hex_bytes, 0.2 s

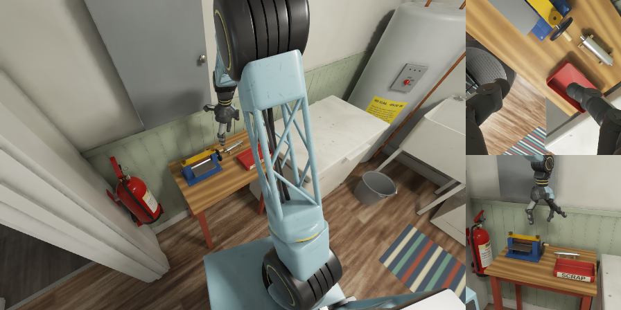R -35 616 695, 0 100 0, 26 0 97, 77, tips 0 -58 176, 30 125 157, 0 42 178, -30 125 157. Camera 915, 0 75 67, 100 0 0

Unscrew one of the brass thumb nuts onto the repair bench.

8907FE877802803C409CF8008428008008008008007A8801800800800
